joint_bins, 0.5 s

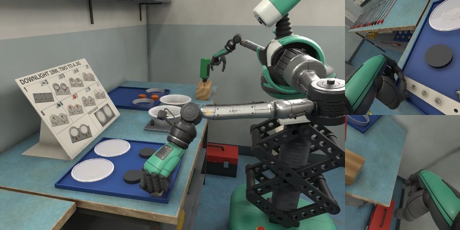R joints 141 124 -108 122 -106 75 -172, 383 -518 899, 1 -1 -100, 99 -17 1, 35, tips 15 13 125, 15 81 125, 6 43 74, -10 40 66, -22 39 59. L joints 127 104 -121 97 52 -61 60, 437 641 795, 0 0 -100, -58 -81 1, 0, tips 18 -36 106, 19 -54 108, 7 -44 65, -10 -41 58, -21 -40 53. Torso joints 158. Base. Camera 263 1178 1229, 22 -91 -36, -97 -24 0

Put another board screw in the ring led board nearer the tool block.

128 128 128 128 128 128 128 93 128 128 128 128 128 128 128 128 128 128 128 128 128 128 128 129 129 133 130 130 123 125 0 128 128 128 128 128 128 128 128 128 127 127 127 128 128 128 128 128 128 128
